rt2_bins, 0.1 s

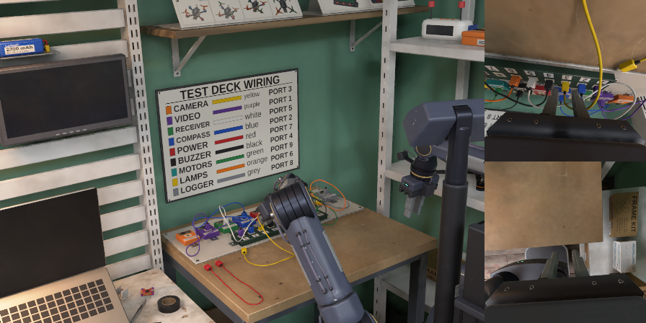R 288 -236 130, 21 0 -98, 0 -100 0, 27. L 622 66 64, 70 -1 -72, -2 100 -3, 26. Base. Camera -767 988 821, 81 -49 -32, -53 -84 -5

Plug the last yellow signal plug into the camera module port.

0 128 128 128 128 128 128 192 125 129 141 103 130 147 195 128 128 128
